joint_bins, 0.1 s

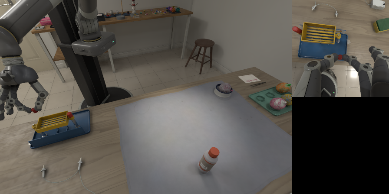R joints 32 48 -71 112 65 65 -21, 176 -597 872, 24 -37 -90, -75 -65 7, 10, tips 0 -18 175, 30 94 176, 0 15 177, -30 95 176. Torso joints 654. Base. Camera 770 -785 1273, -27 68 -68, 94 35 -3

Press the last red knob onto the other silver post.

118 133 121 130 129 123 148 0 128 128 128 128 128 128 128 128 128 128 128 128 128 128 128 128
